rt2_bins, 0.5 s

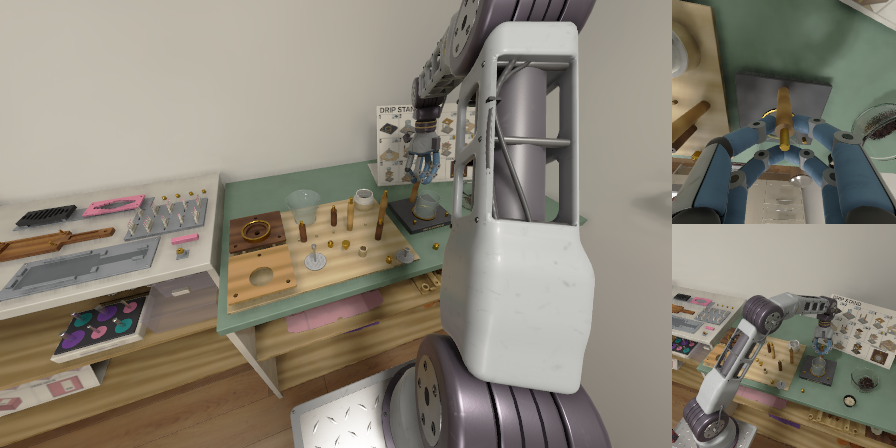R 836 -304 922, -24 -5 -97, 17 -99 1, 13, tips 18 -14 146, 18 16 146, -18 5 142, -18 -5 142. Head -18 43. Camera 315 164 1313, 70 -23 -68, -31 -95 0

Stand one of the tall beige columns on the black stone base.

0 128 128 129 128 128 128 219 128 113 134 128 149 137 128 143 135 128 113 134 128 128
